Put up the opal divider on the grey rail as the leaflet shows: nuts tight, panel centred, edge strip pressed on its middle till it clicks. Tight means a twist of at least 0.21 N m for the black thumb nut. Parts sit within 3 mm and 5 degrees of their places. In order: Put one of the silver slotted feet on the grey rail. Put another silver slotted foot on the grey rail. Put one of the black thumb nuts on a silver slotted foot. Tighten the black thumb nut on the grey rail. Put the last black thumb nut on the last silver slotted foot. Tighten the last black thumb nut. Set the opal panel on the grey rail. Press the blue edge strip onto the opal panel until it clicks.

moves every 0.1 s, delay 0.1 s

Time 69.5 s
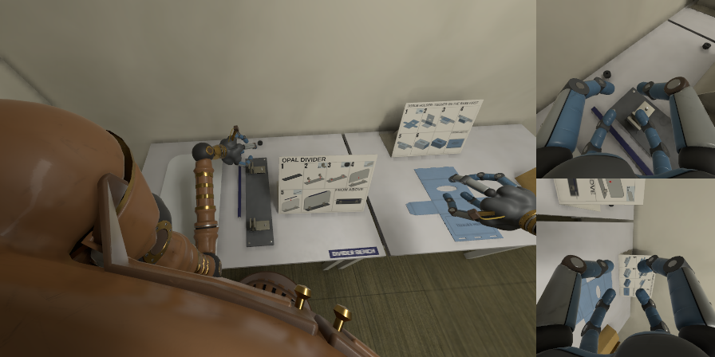C557 R654639333495557582568442545064t500458679i542500678m500542679r458500679e634628178 L471687419553561559582444485062t500541679i540500679m500460679r460500679e443672277 E526557

L509495508501500497500
L510494509501500497500
L512494511501500498500
L513494512502500497500
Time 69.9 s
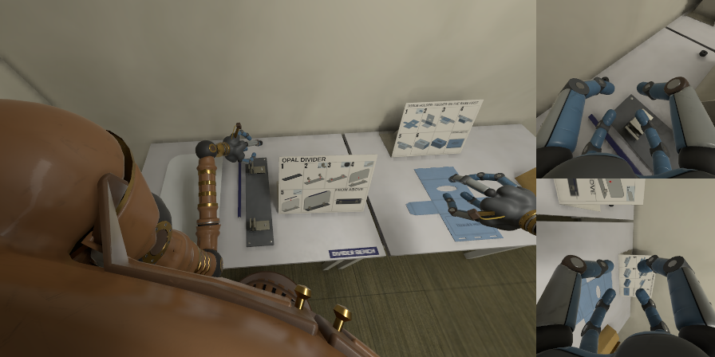C557 R654639333495557582568442545064t500458679i542500678m500542679r458500679e634628178 L476685423555558560579441485062t500541679i540500679m500460679r460500679e445672281 E526557

L514492514502501497500
L514491515502501497500
L514491516502500497500e500498516
L514490517502500497500e498497516
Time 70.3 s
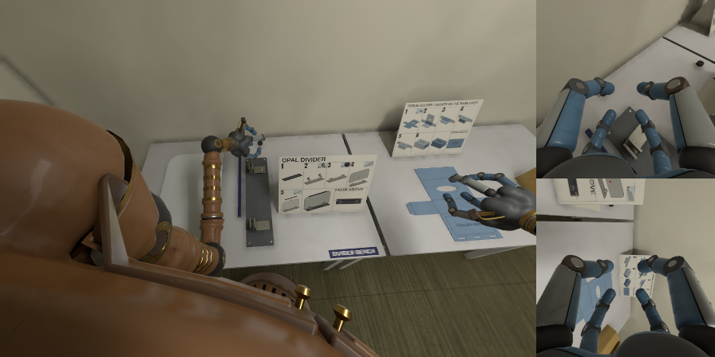C557 R654639333495557582568442545064t500458679i542500678m500542679r458500679e634628178 L482683428558555560577439482062t500541679i540500679m500460679r460500679e446672286 E526557

L515489520502500497500e496497520
L517489522502501497500e495496523
L515489522502501497500e494496522
L511491518502501498500e494496519
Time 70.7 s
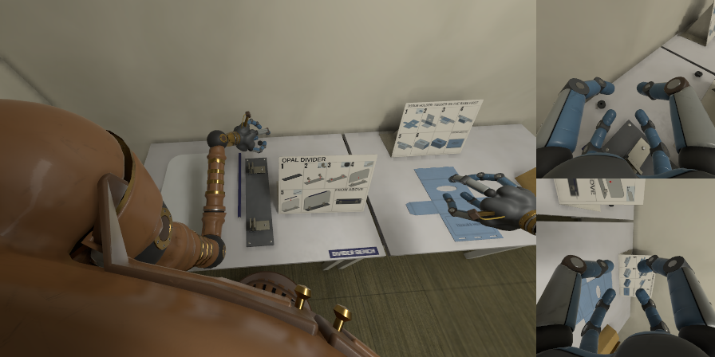C557 R654639333495557582568442545064t500458679i542500678m500542679r458500679e633628178 L489679436560552561575436481062t500541679i540500679m500460679r460500679e445671293 E526557

L509494516e492496517
L507494515501500499500e490496517
L504497515501500499500e489495517
L503499514501501500500e488495516
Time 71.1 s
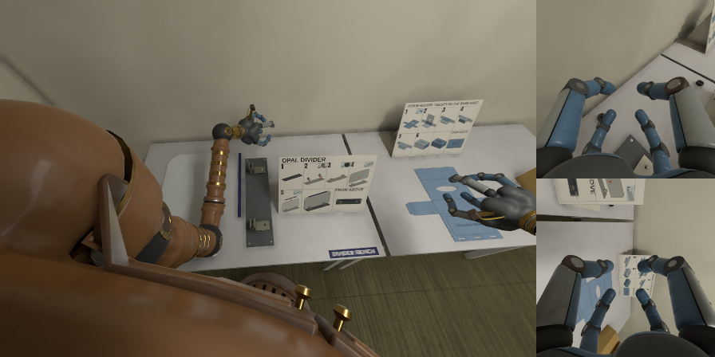C557 R654639333495557582568442545064t500458679i542500678m500542679r458500679e633628178 L494676444561549562573435479062t500541679i540500679m500460679r460500679e441669300 E526557

L500502513e486495515
L497505512500500501500e484495514
L495506510500500502500e483494513
L493509508499500502500e483494511
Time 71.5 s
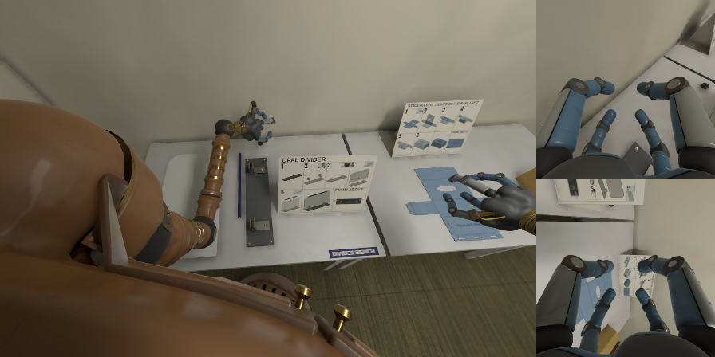C557 R654639333495557582568442545064t500458679i542500678m500542679r458500679e633628178 L495677450561550561574436478062t500541679i540500679m500460679r460500679e435667306 E526557

L491511507499499502500e483494510
L490513506499499502500e482494509
L488514504499499503500e482494507
L487515503498500503500e483494506
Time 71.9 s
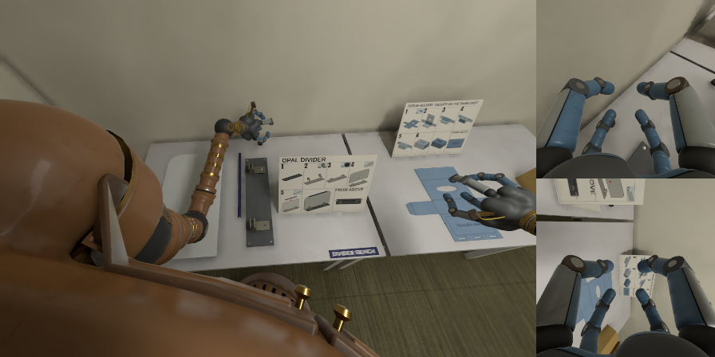C557 R654639333495557582568442545064t500458679i542500678m500542679r458500679e633628178 L491683454559553561576439480062t500541679i540500679m500460679r460500679e426664311 E526557

L486516501498500502500e484494506
L486517500498499502500e484495504
L486516499498499503500e485495503
L486515499498499503500e486495504
